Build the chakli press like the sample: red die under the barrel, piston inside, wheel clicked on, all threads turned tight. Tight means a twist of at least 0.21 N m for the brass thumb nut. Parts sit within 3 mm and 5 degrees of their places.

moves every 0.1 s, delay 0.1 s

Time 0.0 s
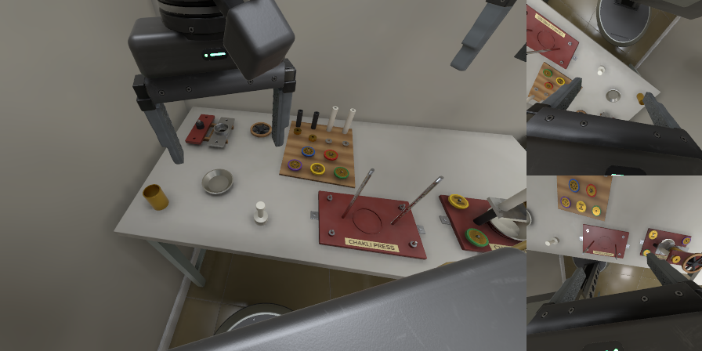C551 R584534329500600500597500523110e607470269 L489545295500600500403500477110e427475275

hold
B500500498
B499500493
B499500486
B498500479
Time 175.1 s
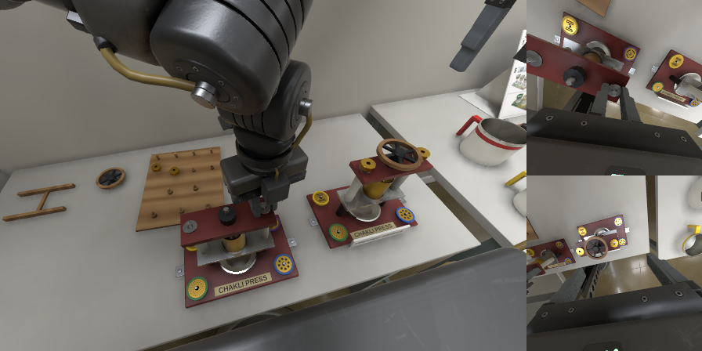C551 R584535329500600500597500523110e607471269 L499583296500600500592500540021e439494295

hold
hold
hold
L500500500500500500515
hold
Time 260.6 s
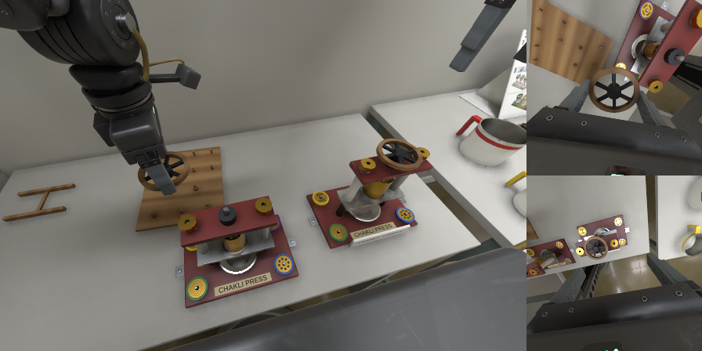C551 R584535329500600500597500523110e607471269 L459570306500600500540500408080e403486281

L547496473
L544501476
L532506483
L518509490
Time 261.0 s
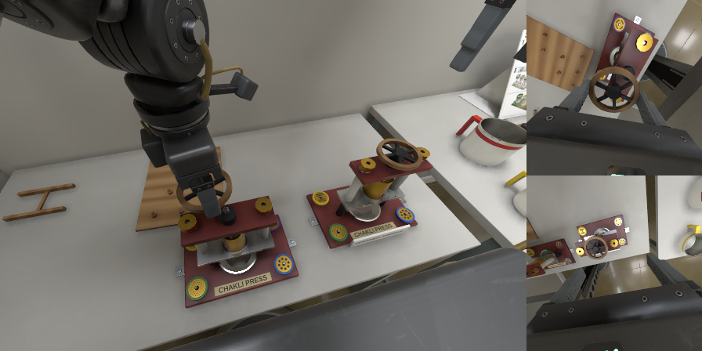C551 R584535329500600500597500523110e607471269 L479568295500600500540500408080e417483283

L507507495
hold
L500500500
hold
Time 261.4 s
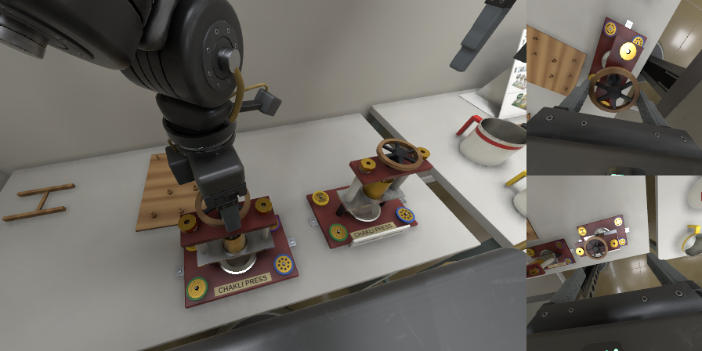C551 R584535329500600500597500523110e607471269 L484571292500600500540500408080e422484285

L500501500
L500505500
L500509500
L500510500
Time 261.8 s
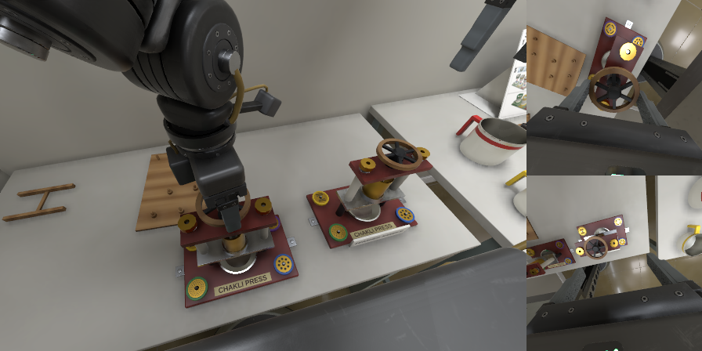C551 R584535329500600500597500523110e607471269 L484571292500600500540500408080e422484286

L500508500
L500504500
hold
hold
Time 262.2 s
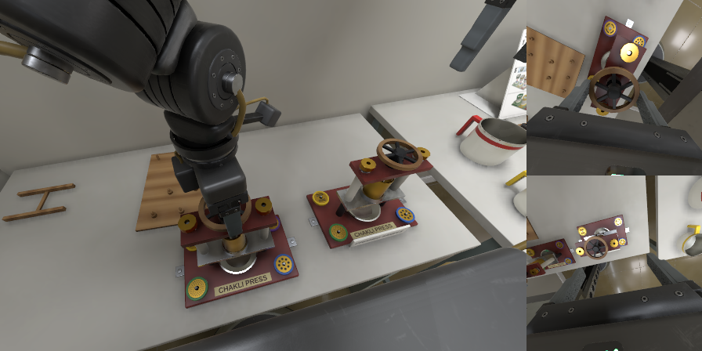C551 R584535329500600500597500523110e607471269 L484575292500600500540500408080e423486288

L500503500
L500506500
L500507500
L500506500
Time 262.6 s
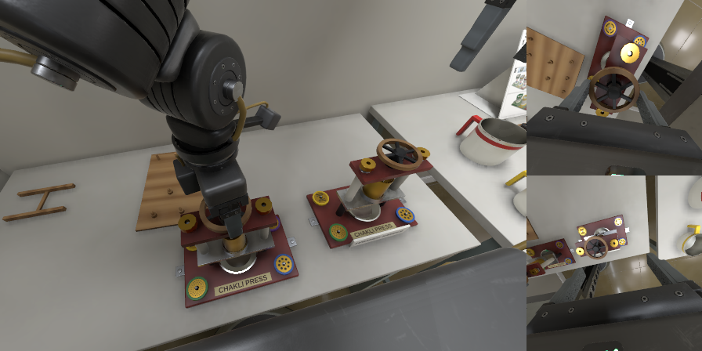C551 R584535329500600500597500523110e607471269 L484576292500600500540500408080e423487288

L500505500
L500506500
hold
hold
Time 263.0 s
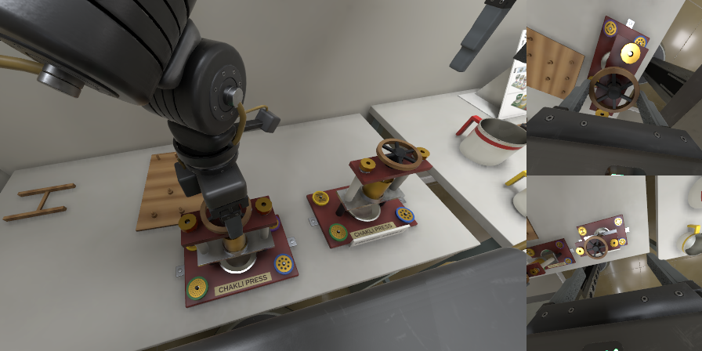C551 R584535329500600500597500523110e607471269 L484577292500600500540500408080e423488289

L501503500
L501500500
L501498500
L501496500
hold
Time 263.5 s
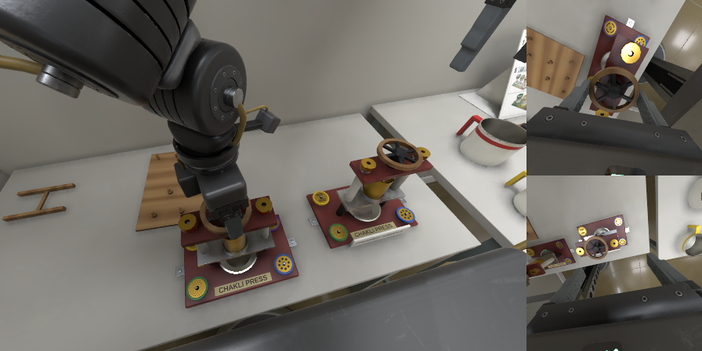C551 R584535329500600500597500523110e607471269 L484577292500600500540500408080e423487289

hold
L501496500500500500516
hold
hold
hold
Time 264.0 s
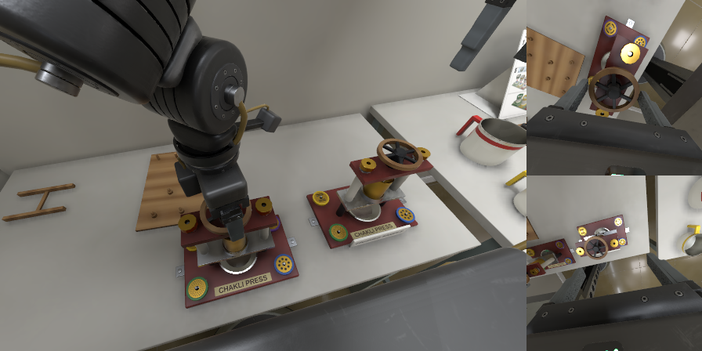C551 R584535329500600500597500523110e607471269 L484577292500600500540500408096e423487289

L499496500e499495495
L499487500
L495475499
L487464496
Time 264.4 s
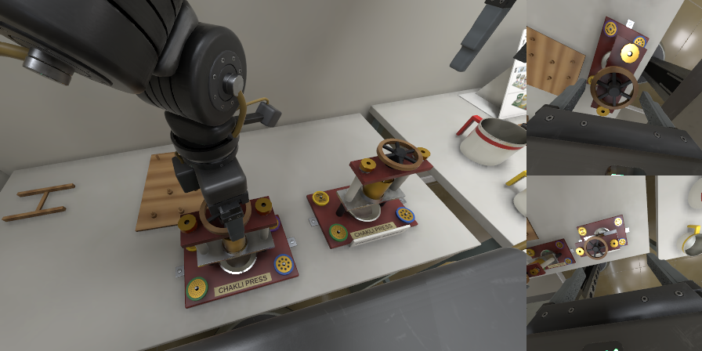C551 R584535329500600500597500523110e607471269 L484574292500600500540500408096e423485286

L475461493
L462467490
L453479489
L450489488e454499472
